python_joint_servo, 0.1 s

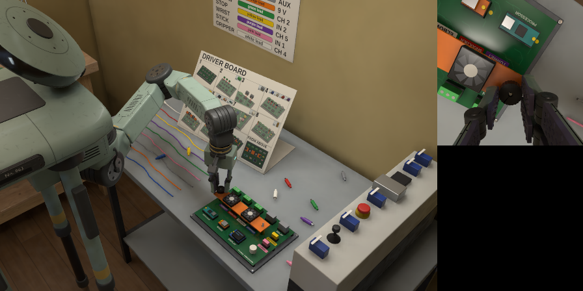R joints -26 102 70 127 68 98 45, 492 -229 81, 0 0 -100, -50 87 0, 24. Torso joints 616. Base. Camera -127 -913 995, 51 58 -63, 74 -67 0
arm.servo_j([-0.450, 1.788, 1.214, 2.224, 1.183, 1.709, 0.781])
arm.gripper.move(0.024)
torso.move(0.616)
base.move(0.000, 0.000, 0.000)

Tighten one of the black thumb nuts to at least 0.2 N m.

arm.servo_j([-0.447, 1.778, 1.210, 2.227, 1.185, 1.716, 1.272])
arm.gripper.move(0.020)
